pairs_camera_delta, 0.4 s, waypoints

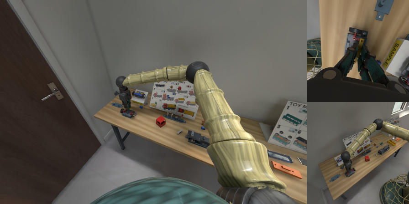R -220 37 866, -1 76 65, 46 -57 68, 11. Base. Head -16 40. Camera 674, 0 -77 -64

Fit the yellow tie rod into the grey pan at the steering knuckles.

position x=+6 y=+16 z=+15 rotation rx=+0.0 ry=-2.4 rz=-2.6 grip=-11 | base forward=+0 left=+0 turn_left=+0.0 | head pan=+0.1 tilt=+0.0
